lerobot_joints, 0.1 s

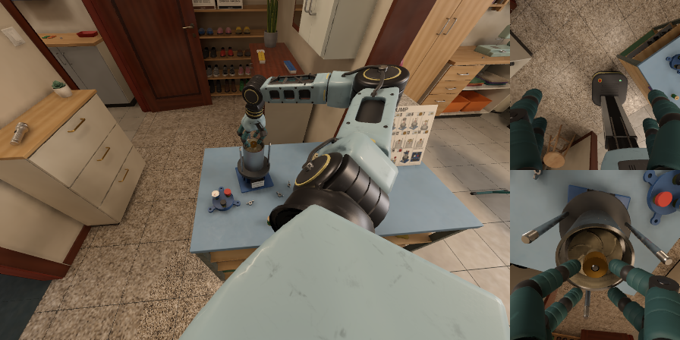R joints 31 98 -43 103 88 -70 -49, 409 -519 234, 14 -9 -99, 52 85 0, 29, tips 19 -23 131, 19 23 131, -19 23 131, -19 -23 131. L joints 153 30 -128 82 -40 101 -51, 441 181 560, 0 0 -100, 0 -100 0, 112, tips 19 66 131, 19 -66 131, -19 -66 131, -19 66 131. Torso joints 800. Base. Head -57 50. Camera 95 -66 696, 35 -54 -77, -83 -55 0
{"right_j1.pos": 30.7, "right_j2.pos": 98.5, "right_j3.pos": -42.5, "right_j4.pos": 103.2, "right_j5.pos": 88.1, "right_j6.pos": -69.7, "right_j7.pos": -49.3, "right_grip.pos": 26, "right_thumb_x.pos": 18.8, "right_thumb_y.pos": -22.6, "right_thumb_z.pos": 130.6, "right_index_x.pos": 18.6, "right_index_y.pos": 22.7, "right_index_z.pos": 131.0, "right_middle_x.pos": -18.6, "right_middle_y.pos": 22.7, "right_middle_z.pos": 130.8, "right_ring_x.pos": -18.6, "right_ring_y.pos": -22.8, "right_ring_z.pos": 131.0, "left_j1.pos": 153.5, "left_j2.pos": 29.8, "left_j3.pos": -127.6, "left_j4.pos": 82.1, "left_j5.pos": -39.5, "left_j6.pos": 100.7, "left_j7.pos": -51.4, "left_grip.pos": 100, "left_thumb_x.pos": 18.6, "left_thumb_y.pos": 66.1, "left_thumb_z.pos": 131.0, "left_index_x.pos": 18.6, "left_index_y.pos": -66.1, "left_index_z.pos": 131.0, "left_middle_x.pos": -18.6, "left_middle_y.pos": -66.1, "left_middle_z.pos": 131.0, "left_ring_x.pos": -18.6, "left_ring_y.pos": 66.1, "left_ring_z.pos": 131.0, "t1.pos": 800.0, "forward.pos": 0.0, "left.pos": 0.0, "turn_left.pos": 0.0, "pan.pos": -56.6, "tilt.pos": 49.8}

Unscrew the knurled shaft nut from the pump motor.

{"right_j1.pos": 30.3, "right_j2.pos": 95.0, "right_j3.pos": -39.8, "right_j4.pos": 102.5, "right_j5.pos": 82.0, "right_j6.pos": -78.6, "right_j7.pos": -6.9, "right_grip.pos": 26, "right_thumb_x.pos": 18.8, "right_thumb_y.pos": -22.7, "right_thumb_z.pos": 130.5, "right_index_x.pos": 18.6, "right_index_y.pos": 23.4, "right_index_z.pos": 130.9, "right_middle_x.pos": -18.6, "right_middle_y.pos": 22.9, "right_middle_z.pos": 130.8, "right_ring_x.pos": -18.6, "right_ring_y.pos": -23.4, "right_ring_z.pos": 130.9, "left_j1.pos": 153.5, "left_j2.pos": 29.8, "left_j3.pos": -127.5, "left_j4.pos": 82.1, "left_j5.pos": -39.5, "left_j6.pos": 100.7, "left_j7.pos": -51.4, "left_grip.pos": 100, "left_thumb_x.pos": 18.6, "left_thumb_y.pos": 66.1, "left_thumb_z.pos": 131.0, "left_index_x.pos": 18.6, "left_index_y.pos": -66.1, "left_index_z.pos": 131.0, "left_middle_x.pos": -18.6, "left_middle_y.pos": -66.1, "left_middle_z.pos": 131.0, "left_ring_x.pos": -18.6, "left_ring_y.pos": 66.1, "left_ring_z.pos": 131.0, "t1.pos": 800.0, "forward.pos": 0.0, "left.pos": -0.1, "turn_left.pos": 0.0, "pan.pos": -56.6, "tilt.pos": 49.8}
